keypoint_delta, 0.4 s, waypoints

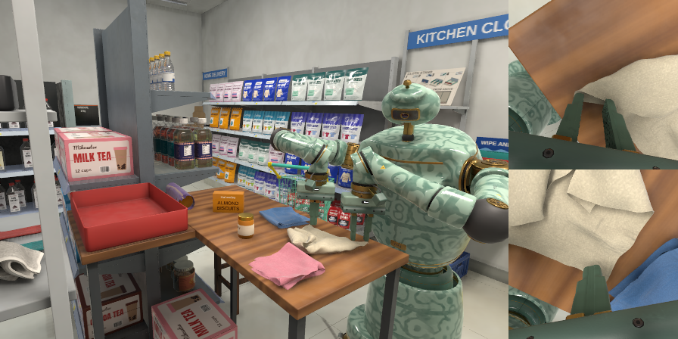R 189 342 901, -1 100 0, -99 -1 16, 0. L 303 352 810, -1 100 -1, -99 0 10, 25. Base. Camera 374, 0 20 98, 100 -2 0

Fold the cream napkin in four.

R498499501510500499489500502 L500501501499500500499500501 B500500500
